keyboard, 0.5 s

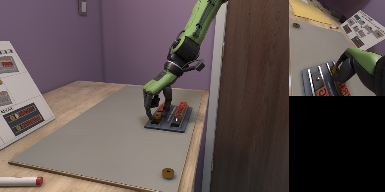R 41 276 709, 0 100 1, -92 1 -39, 17, tips 15 24 124, 16 69 125, 6 43 71, -10 41 65. Base. Camera 320, 0 29 96, 100 0 0

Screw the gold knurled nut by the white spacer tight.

> w1 x6 thumb 1 4 1 index 0 -5 0 middle 0 1 2
